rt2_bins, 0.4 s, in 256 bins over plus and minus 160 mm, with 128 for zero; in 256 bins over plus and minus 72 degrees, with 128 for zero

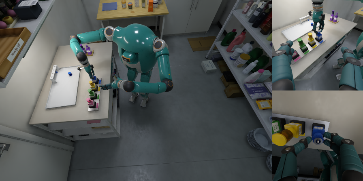R 404 -260 966, 0 1 -100, -75 -66 -1, 31, tips 0 -25 146, 12 24 147, -12 24 146. L 459 -6 1097, -16 -87 -47, -97 22 -8, 126, tips 0 75 145, 12 -74 147, -12 -74 147. Base. Camera 853 464 1874, -45 -27 -85, -44 89 -5

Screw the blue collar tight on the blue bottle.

0 128 128 128 128 128 128 239 128 131 128 128 124 128 128 126 128 128 128 128 128 128 128 0 128 128 128 128 128 128 128 128 128 128 128 128
